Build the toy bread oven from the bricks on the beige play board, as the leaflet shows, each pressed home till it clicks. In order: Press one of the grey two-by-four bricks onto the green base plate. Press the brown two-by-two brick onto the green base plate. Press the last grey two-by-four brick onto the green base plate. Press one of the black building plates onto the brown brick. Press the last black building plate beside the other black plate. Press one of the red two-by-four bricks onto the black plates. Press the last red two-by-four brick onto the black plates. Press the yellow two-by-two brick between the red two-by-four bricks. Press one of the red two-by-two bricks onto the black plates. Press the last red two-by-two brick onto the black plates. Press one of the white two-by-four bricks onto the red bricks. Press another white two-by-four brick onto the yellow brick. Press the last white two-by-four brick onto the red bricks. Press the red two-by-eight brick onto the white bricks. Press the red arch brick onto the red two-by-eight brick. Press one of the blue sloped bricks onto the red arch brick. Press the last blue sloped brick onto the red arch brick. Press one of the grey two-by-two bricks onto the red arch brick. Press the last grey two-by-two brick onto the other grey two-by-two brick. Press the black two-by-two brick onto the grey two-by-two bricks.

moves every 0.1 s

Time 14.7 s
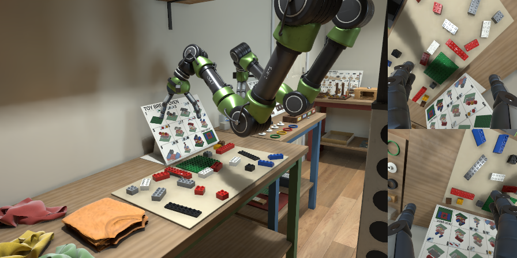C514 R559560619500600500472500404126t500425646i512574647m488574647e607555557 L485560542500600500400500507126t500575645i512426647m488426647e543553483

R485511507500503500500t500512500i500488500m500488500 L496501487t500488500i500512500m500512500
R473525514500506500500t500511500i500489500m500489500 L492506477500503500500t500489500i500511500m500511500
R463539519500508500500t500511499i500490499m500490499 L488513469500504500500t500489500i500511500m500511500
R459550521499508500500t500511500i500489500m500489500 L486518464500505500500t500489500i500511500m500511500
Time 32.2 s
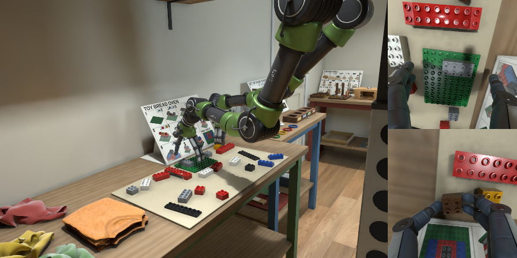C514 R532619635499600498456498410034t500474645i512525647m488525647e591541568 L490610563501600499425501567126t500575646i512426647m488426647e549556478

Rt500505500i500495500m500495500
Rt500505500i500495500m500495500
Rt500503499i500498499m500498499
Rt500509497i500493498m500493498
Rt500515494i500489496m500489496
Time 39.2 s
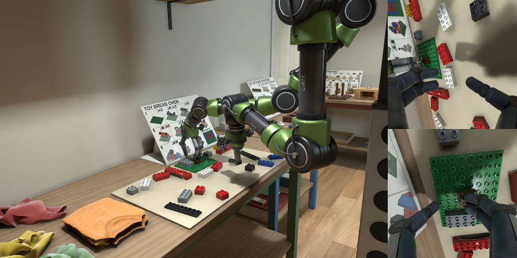C514 R493614575501600500573499432043t500469645i512529645m488529645e588548542 L528601531476579556538561431042t500530629i512471631m488471630e574565438

hold
Ri500502502m500502502
R504518499i500502503m500502503
R504518499501500501500
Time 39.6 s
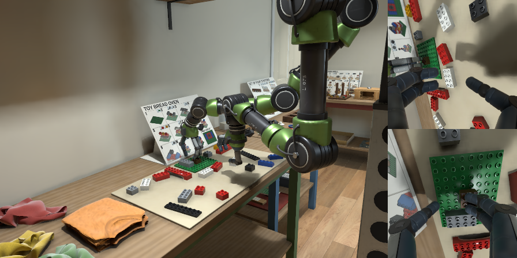C514 R492614576501600499573498432044t500469645i512530645m488530645e587547543 L528601531476579556538561431042t500530629i512471631m488471630e574565438

Rm500502503
Ri500502503m500502503
R504516498t500499500i500502502m500502502 L498499500500501501500
R504508498t500503500i500499501m500499501 L489497496500503503500
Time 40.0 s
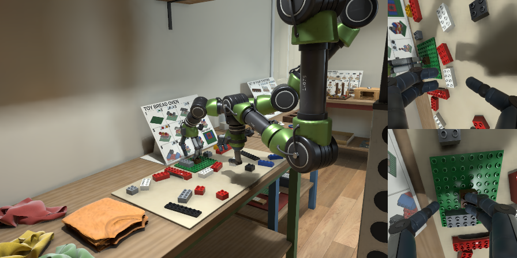C514 R492614576501600499573498432044t500469645i512530646m488530646e587547543 L528601531476579557537561430042t500530629i512471631m488471630e574565438

R504499498t500507499i500496500m500496500 L478495489501507506500
R504491499t500509498i500494499m500494499 L462490477500513510500
R503485495t500498501i500501501m500502501 L451486463499519514500
R501480476501497502500i500502501 L448484450496522517500
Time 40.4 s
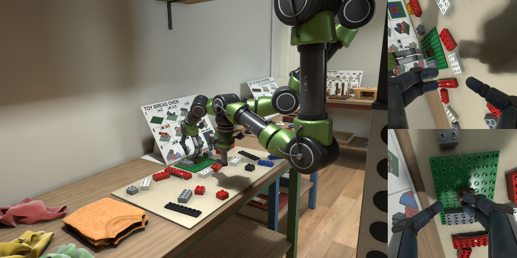C514 R493611575501600499573499432036t500473645i512527646m488527646e589549542 L514597524476576561519565426042t500530629i512471631m488471630e575565437

R501480451501493501500 L451485440492523518500
R501485432500490500500m500501500 L457487432488522517500
R500489423500489499500 L463490427484521515500
R499494420500489499500 L470492424481520513500
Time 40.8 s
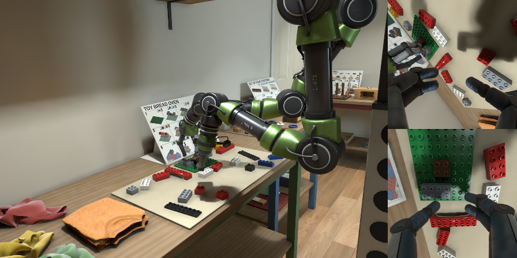C514 R492606556501600500579500439043t500470646i512529647m488529647e591551535 L501594505478577559490559420042t500530629i512471631m488471630e580565436

R498496419499489500500 L476493422479519511500
R499498419499489500500 L485494420478517507500
R500499418499488500500 L492494419476515505500
R500499418499488499500 L498493419475514502500
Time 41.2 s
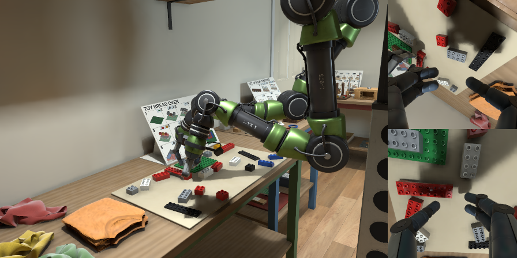C514 R490606526501600500587499451042t500470646i512529647m488529646e591551526 L492591476480589542465534413042t500530629i512471631m488471630e585564438

R500500418499488499500 L503493419475513500500
R499502419499488500500 L509492419475512497500
R500504422499489500500 L514491420475511495500
R500505435499491500500 L519489422475510493500
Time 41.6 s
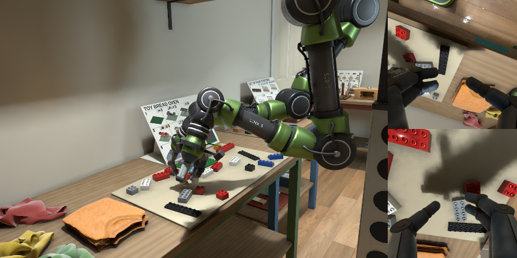C514 R488607499502600500593498463042t500470646i512529647m488529646e588548516 L494589449487597519453511412042t500530629i512471631m488471630e589564440

R501505452499493500500 L522488426475509491500
R501504473 L522489440479507491500
R501502487 L519490455484505493500
L512494474
